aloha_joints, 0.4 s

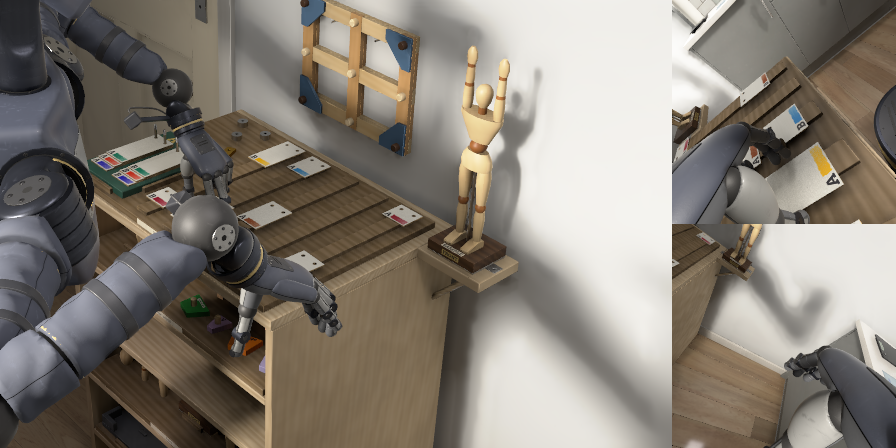R joints 108 108 -83 137 -83 74 -169, 341 -360 257, 0 0 -100, 94 34 0, 96, tips 15 -12 123, 21 106 124, 4 106 125, -13 107 122, -28 104 102. L joints 50 98 -81 126 107 -33 -51, 330 325 38, 0 0 -100, -49 87 0, 60, tips 15 -9 125, 24 -84 126, 7 -85 125, -10 -41 66, -22 -39 60. Torso joints 643. Base. Camera 126 -1453 1109, 21 82 -53, 97 -23 4
[0.873, 1.706, -1.418, 2.204, 1.859, -0.569, -0.884, 0.63, 0.015, -0.009, 0.125, 0.024, -0.084, 0.126, 0.007, -0.085, 0.125, -0.010, -0.041, 0.066, -0.022, -0.039, 0.060, 1.882, 1.882, -1.449, 2.398, -1.449, 1.286, -2.941, 1.00, 0.015, -0.012, 0.123, 0.021, 0.106, 0.124, 0.004, 0.106, 0.125, -0.013, 0.107, 0.122, -0.028, 0.104, 0.102, 0.643, 0.000, 0.000, 0.000]

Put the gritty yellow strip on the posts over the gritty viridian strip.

[0.860, 1.693, -1.432, 2.192, 1.851, -0.549, -0.892, 0.63, 0.015, -0.009, 0.125, 0.024, -0.083, 0.126, 0.007, -0.084, 0.125, -0.010, -0.041, 0.065, -0.021, -0.039, 0.059, 1.882, 1.882, -1.449, 2.398, -1.449, 1.286, -2.941, 1.00, 0.015, -0.012, 0.123, 0.021, 0.106, 0.124, 0.004, 0.106, 0.125, -0.013, 0.107, 0.122, -0.028, 0.104, 0.102, 0.643, 0.000, 0.000, 0.000]
